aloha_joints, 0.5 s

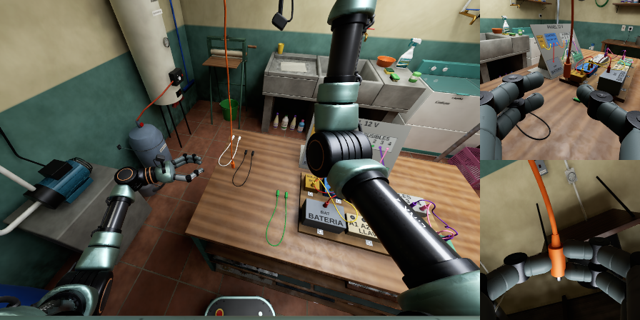R joints 75 -7 78 72 -88 -96, 601 40 729, 18 98 -9, -92 20 34, 8, tips 0 -15 129, 12 10 130, -12 10 130. L joints 13 21 83 107 -75 7, 556 157 244, 31 -95 -4, -95 -31 0, 32, tips 0 25 146, 12 -24 147, -12 -24 146. Torso joints 837. Base. Head 0 48. Camera 134 1 747, 67 0 -74, 0 -100 0
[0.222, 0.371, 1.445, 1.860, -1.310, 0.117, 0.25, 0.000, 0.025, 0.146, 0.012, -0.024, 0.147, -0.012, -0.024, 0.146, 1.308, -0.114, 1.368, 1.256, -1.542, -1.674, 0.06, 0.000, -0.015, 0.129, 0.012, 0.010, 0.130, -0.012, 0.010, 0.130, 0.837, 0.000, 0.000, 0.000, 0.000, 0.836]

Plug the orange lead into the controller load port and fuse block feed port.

[0.294, 0.106, 1.595, 1.274, -1.385, 0.398, 0.25, 0.000, 0.025, 0.146, 0.012, -0.023, 0.146, -0.012, -0.023, 0.146, 1.309, -0.118, 1.368, 1.252, -1.542, -1.674, 0.00, 0.000, -0.003, 0.123, 0.012, -0.002, 0.123, -0.012, 0.000, 0.125, 0.837, 0.000, 0.000, 0.000, 0.000, 0.837]
